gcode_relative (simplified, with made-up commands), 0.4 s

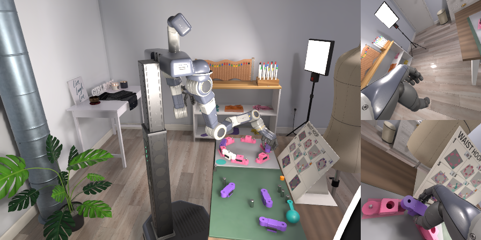R 572 -180 75, 0 0 -100, 70 -72 0, 31, tips 14 22 124, 24 68 126, 6 69 125, -10 42 56, -22 42 51. L 303 471 212, 0 0 -100, -100 -8 0, 49, tips 15 -15 124, 21 -79 125, 4 -79 125, -12 -79 122, -28 -81 109. Base. Camera -400 -1278 849, 31 87 -38, 94 -35 -4

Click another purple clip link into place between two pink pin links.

T1 G91 G1 X-0.7 Y0.1 Z-5.3 A0.0 B0.1 C-0.5 S16.6
T2 G91 G1 X0.0 Y0.0 Z0.0 A0.0 B0.0 C0.0 S48.8
